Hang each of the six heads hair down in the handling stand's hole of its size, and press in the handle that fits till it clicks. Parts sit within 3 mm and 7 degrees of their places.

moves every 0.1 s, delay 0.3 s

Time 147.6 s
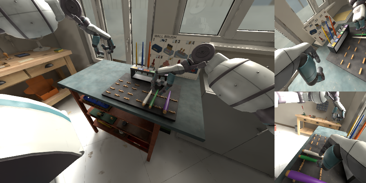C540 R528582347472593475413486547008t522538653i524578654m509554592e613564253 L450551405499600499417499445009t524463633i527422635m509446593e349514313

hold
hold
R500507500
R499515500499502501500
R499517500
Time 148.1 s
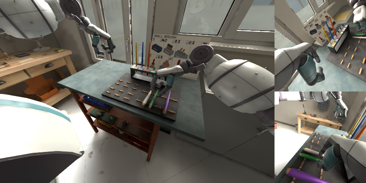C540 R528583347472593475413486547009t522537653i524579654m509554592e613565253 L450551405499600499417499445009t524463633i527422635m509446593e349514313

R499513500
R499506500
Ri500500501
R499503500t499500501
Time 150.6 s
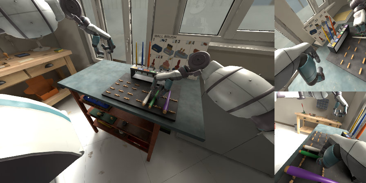C540 R528589347471592475414486549000t522545653i524573655m509554585e613569252 L450551405499600499417499445009t524463633i527422635m509446593e349514314

R501468502509500495500t500507498i501493498m500501497
R500463504517500492500t501505499i501495499m500501498
R499463507522499489500m500501500
R498464510524499488500m500500502e509473496
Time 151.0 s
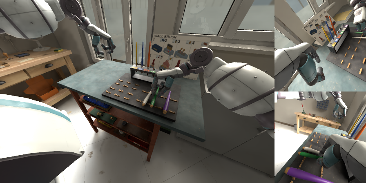C540 R528581347474595481413486548000t521545653i524573655m509554581e614564251 L450551405499600499417499445009t524463633i527422635m509446593e349514313

R497465513525500488500m500500503e508473496
R497468514525500488500e506477497
R497469516525500488500t501507498i501493498m500500501e505480497
R497471517525500488500i501492497m500500499e503483498
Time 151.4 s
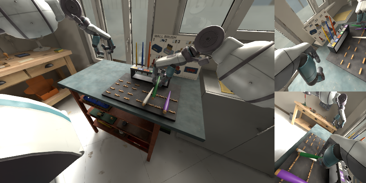C540 R528566353490599514411485542000t522545653i524573656m509555582e618552250 L450551405499600499417499445009t524463633i527422635m509446593e349514313

R497473519525500488500t501509498m500500497e501485500
R497475521525499488500t502510497i501491497e500489501
R498477523525499488500t502511497i501490497m500501497e500493501
R498479525525500488500e498497503
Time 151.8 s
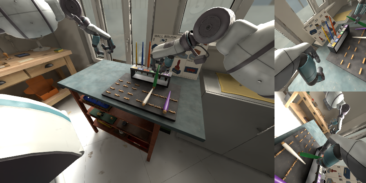C540 R528553362507587548408487537000t522545653i524573655m509555582e619544249 L450551405499600499417499445009t524463633i527422635m509446593e349514313

R499482527525500488500e496503505
R499485529525500488500e495509506
R500492530524500489500e494516506
R502498530521500490500e492521507
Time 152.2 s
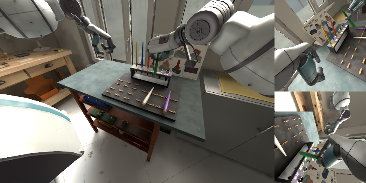C540 R528542374520562576406491532000t522546653i524573655m509556579e618542251 L450551405499600499417499445009t524463633i527422635m509446593e349514313

R504504526514500493500
R504508519508500496500
R502507510
Rt501508497i501491497
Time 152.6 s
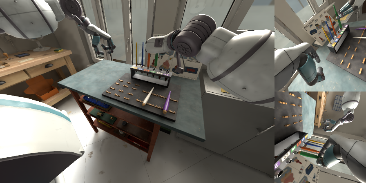C540 R528539387527535590405496530000t522546653i524573655m509556579e615549254 L450551405499600499417499445009t524463633i527422635m509446593e349514313

Rt502505498i501494498
R500500500i501495499m500499502
Rm500499503
Rt501506499m500499504
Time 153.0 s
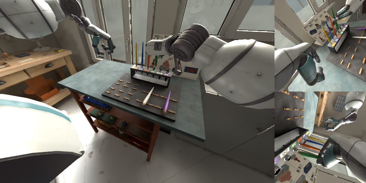C540 R529541389527532591405496530000t522545653i524573655m509556579e615551254 L450551405499600499417499445009t524463633i527422635m509446593e349514313

Rt500505499
hold
R500501500
R499503501
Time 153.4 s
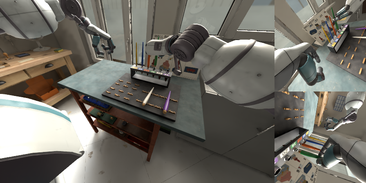C540 R529541389527532591405496530000t523545653i524573656m509555583e615551254 L450551405499600499417499445009t524463633i527422635m509446593e349514313

R498505502
R498506501
R499505500
hold
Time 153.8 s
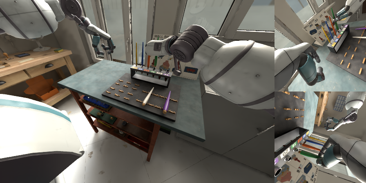C540 R528542390527532591405496530000t523545653i524573656m509555583e614552255 L450551405499600499417499445009t524463633i527422635m509446593e349514313

hold
hold
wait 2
R499500500
R498501499
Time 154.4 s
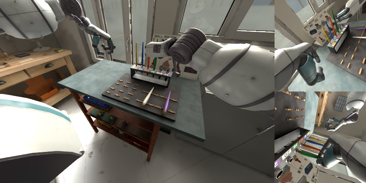C540 R528543390527532591405496530000t523545653i524573656m509555583e614553255 L450551405499600499417499445009t524463633i527422635m509446593e349514313

R498502499
R499504500
R500506500
R500508500
hold
R500502500
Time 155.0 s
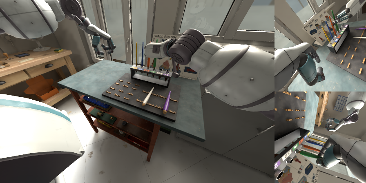C540 R528545389527532591405496530000t522545653i524573656m509555583e614554255 L450551405499600499417499445009t524463633i527422635m509446593e349514313

hold
hold
hold
R501501500t500502499i500497499
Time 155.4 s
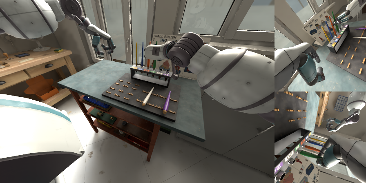C540 R528546389527532591405496530000t522545653i524573656m509555583e614556255 L450551405499600499417499445009t524463633i527422635m509446593e349514313

R501502500t501500500i500499500
R500502500t500499500i500501500
hold
R500501501t500499500i500501500
Rt500499500i500502500
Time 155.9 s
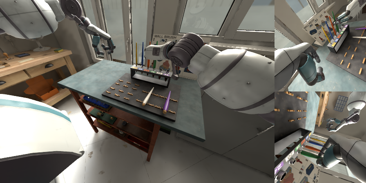C540 R528547389527532591405496530000t522544653i524574656m509555583e614556254 L450551405499600499417499445009t524463633i527422635m509446593e349514314

R500500500t500495500i499505500
Rt500494500m500500503
Rm500501505
Rm499502505
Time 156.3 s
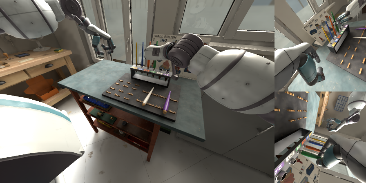C540 R528547389527532591405496530003t522542654i524576656m509555583e614556254 L450551405499600499417499445009t524463633i527422635m509446593e349514313

Ri500500499m499501504
hold
Rm500500502
Rm500500502
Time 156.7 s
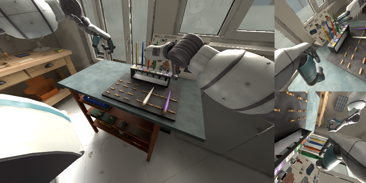C540 R528547389527532591405496530010t522537653i523579655m508556588e614556254 L450551405499600499417499445009t524463633i527422635m509446593e349514313

R498498494t500497500i500503500m500499502
R496495486
R493494476496500502500m500499501
R492494470491501504500m500499501
R491498468485501507500t500499500
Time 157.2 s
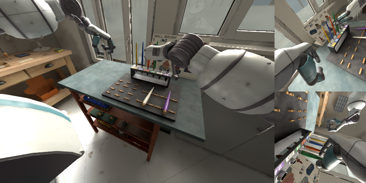C540 R527546388527532591405496530011t522536653i523580655m508555591e614556253 L450551405499600499417499445009t524463633i527422635m509446593e349514313

R490505467479501509500
R491511468475502510500
R492515470474502511500
R493520473474502511500
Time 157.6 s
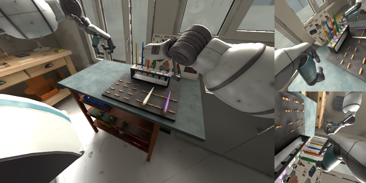C540 R524546375525547584405494532013t522534653i523582655m508555593e617550252 L450551405500600499417499445009t524463633i527422635m509446593e349514314

R494524475474502511500e499496502
R495526478474502511500
R495528480474502511500
R496531482474502511500
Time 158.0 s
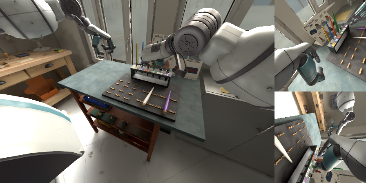C540 R520554361518577561407492537014t522534653i523582655m508554593e617547252 L450551405499600499417499445009t524463633i527422635m509446593e349514314

R497533484474502510500
R497533487475502510500
R498532490478502509500
R499528494484501506500e495515502
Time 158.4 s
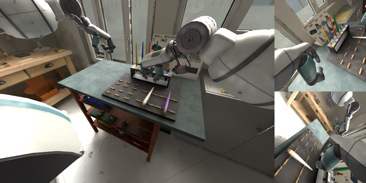C540 R518567351505596528410493543014t522534653i523582655m508554593e615552253 L450551405499600499417499445009t524463633i527422635m509446593e349514313

R500522497491501503500
R500513499
R500505499499500501500
hold
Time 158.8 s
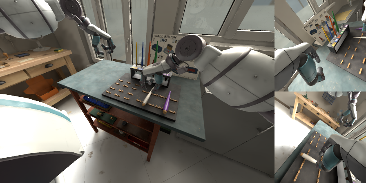C540 R516580346495600500411495546014t522534653i523582655m508554593e613559254 L450551405499600499417499445009t524463633i527422635m509446593e349514313

hold
hold
R499507500499500498500
R498514501
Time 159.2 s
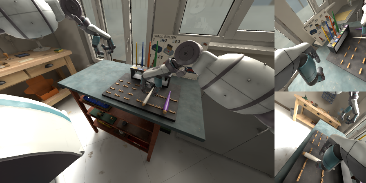C540 R517582346494600499412495547014t522534653i523582655m508554593e613561254 L450551405499600499417499445009t524463633i527422635m509446593e349514313

R498516501499500498500
R500512500
R500506500
hold
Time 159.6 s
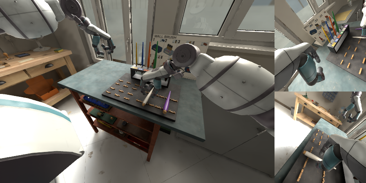C540 R516587346496600497412498547014t522534653i523582655m508554593e612562255 L450551405499600499417499445009t524463633i527422635m509446593e349514313

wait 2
R500501500t500504500i500497500
Rt500506500i500496500
Ri500496500
Rt499505500i500496500
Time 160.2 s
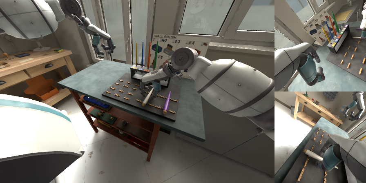C540 R516588346496600497412498547014t522534653i523582655m508554593e612563254 L450551405499600499417499445009t524463633i527422635m509446593e349514313

Rt499505500i500496500
Rt500505500i501496500
Rt500505500i500495500
Rt500503499i500497499
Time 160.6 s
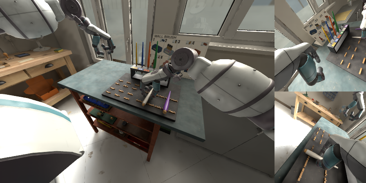C540 R516588346496600497412498547005t521540653i524577655m508554593e612563254 L450551405499600499417499445009t524463633i527422635m509446593e349514313

Rt501506498i501494498m500500497
Rt501509497i501491497m500499496
Rt501509497
Rt501510497i501491497m500500496
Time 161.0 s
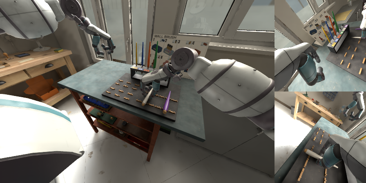C540 R516588346496600497412498547002t521542654i524575655m508554593e612563254 L450551405499600499417499445009t524463633i527422635m509446593e349514313

Rm500500496
Rm500500496
Rm500500496
R500494500
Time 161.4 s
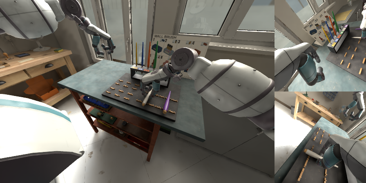C540 R516588346496600497412498547001t521543653i524575655m508554588e612563254 L450551405499600499417499445009t524463633i527422635m509446593e349514313

R500484500501500500500m500500496
R502474502506500498500e505484499
R504468504514499495500m500501497e509479495
R506467505521498493500e512482490
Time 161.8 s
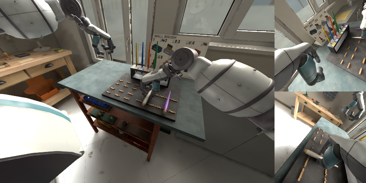C540 R516587346496600497412498547001t521543653i524575655m508554583e612561255 L450551405499600499417499445009t524463633i527422635m509446593e349514313

R507468507524497492500e513485488
R509471510525497492500m500501499
R510472512526497492500
R512475514527497491500
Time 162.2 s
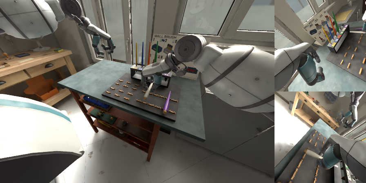C540 R518574349504598520410494544001t521543653i524575655m509555580e617553252 L450551405500600499417499445009t524463633i527422635m509446593e349514313

R512476515526498491500
R513478517526498491500
R513480518526497491500
R515482520526497491500e506514487
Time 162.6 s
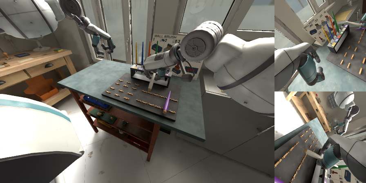C540 R523561356513582556408490537001t521543653i524575655m509556579e621552246 L450551405500600499417499445009t524463633i527422635m509446593e349514313

R515484522527497491500e504518488
R515487524527497491500
R516490526527498492500
R516494527525498492500
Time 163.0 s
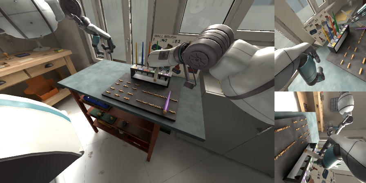C540 R529551365520553582405490529001t521543653i524575655m509556579e623557241 L450551405500600499417499445009t524463633i527422635m509446593e349514313

R514499527524498492500
R512504526519498493500
R508509522512499496500
R504507514
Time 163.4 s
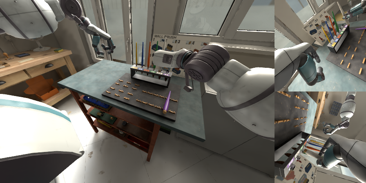C540 R536545377521517596403492522001t521543653i524575655m509556579e622570239 L450551405499600499417499445009t524463633i527422635m509446593e349514313

R501505506502500500500
hold
hold
hold
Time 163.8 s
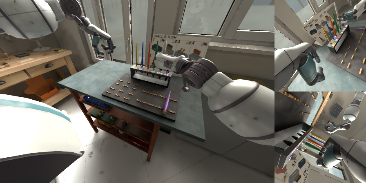C540 R538547385520502598402493520001t521543653i524575655m509556579e619575240 L450551405499600499417499445009t524463633i527422635m509446593e349514313

hold
R500502500
R500504501
R500505501
R499504500
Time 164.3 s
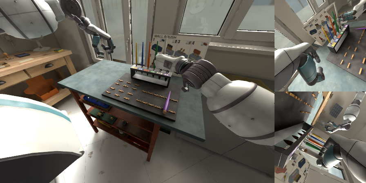C540 R539547385520501598402493520001t521543653i524575655m509556579e619576240 L450551405499600499417499445009t524463633i527422635m509446593e349514313

hold
R500501500
hold
hold
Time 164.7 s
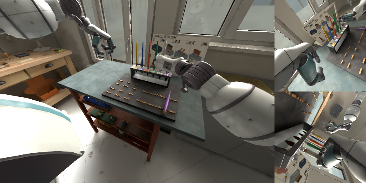C540 R538549385520501598402493520001t521543653i524575655m509556579e618577239 L450551405499600499417499445009t524463633i527422635m509446593e349514313

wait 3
R501502500
R501505500
R500507500
R500507500
R500505500
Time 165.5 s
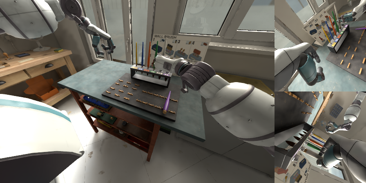C540 R539550385520501598402493520001t521543653i524575655m509556579e619578239 L450551405499600499417499445009t524463633i527422635m509446593e349514313

hold
hold
hold
hold
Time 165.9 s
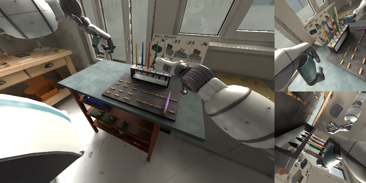C540 R539552385519501598402493520001t521543653i524575655m509556579e618579239 L450551405499600499417499445009t524463633i527422635m509446593e349514313

R500501500t501505499i500495499
R500502500t501500500i500499500
Rt500499500i500501500
hold
Rt500499500i500501500
R500501500i500501500
Rt500495500i499505500m500500501
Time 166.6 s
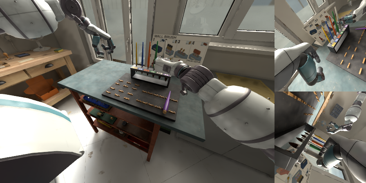C540 R539553385520501598402493520004t520542653i524576655m509556579e618580239 L450551405499600499417499445009t524463633i527422635m509446593e349514314

Rt501493500i499506500m500501504
Rt501494500i499504500m500499508
Rt501497500i500501500m500496507
R500499499m500499507
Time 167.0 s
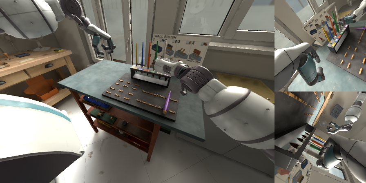C540 R539553385520501598402493520010t520538653i523580655m509556580e618580239 L450551405499600499417499445009t524463633i527422635m509446593e349514313

R498499491t500498500i500501500m500500506
R496500482499500500500
R496500473494501502500
R496499469487501504500m500500502
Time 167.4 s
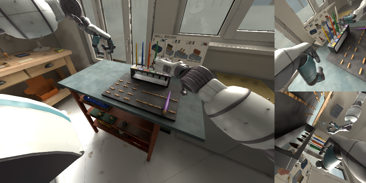C540 R538553384520501598402493520013t521535653i523582655m509554589e618580238 L450551405499600499417499445009t524463633i527422635m509446593e349514313

R497500468480501507500
R498502470475502509500
R500504471473502509500
R501505472472502509500
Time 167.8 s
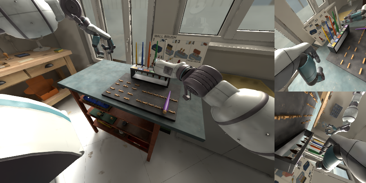C540 R537554371520519596403491522015t521533653i523583655m509554593e623575233 L450551405500600499417499445009t524463633i527422635m509446593e349514314

R502507472472502510500
R503508473472502510500
R504511475471501510500
R504512477471501510500
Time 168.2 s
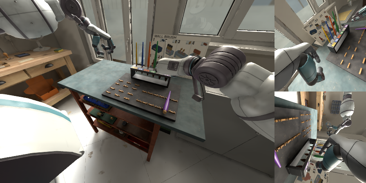C540 R537558358518556581405488529015t521533653i523583655m509554593e629559231 L450551405499600499417499445009t524463633i527422635m509446593e349514313

R505515478472502509500
R505516479472502509500
R505519481472502509500
R505521484472502509500e496501508
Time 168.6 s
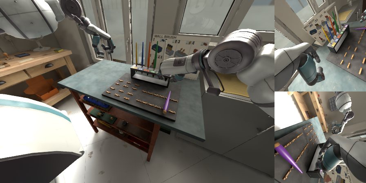C540 R539564346510585552407489536015t521533653i523583655m509554593e630551231 L450551405499600499417499445009t524463633i527422635m509446593e349514313

R505524487473502509500e495503509
R504525490476502508500e495506508
R503523493483502506500
R502520496490501503500
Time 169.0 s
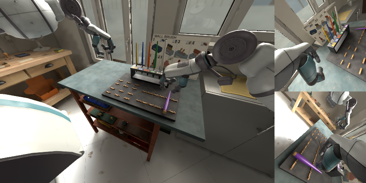C540 R540573337499599515410493543015t521533653i523583655m509554593e629551234 L450551405499600499417499445009t524463633i527422635m509446593e349514313

R501511498
R500504500498500500500
R500500500
R500500500500500500500
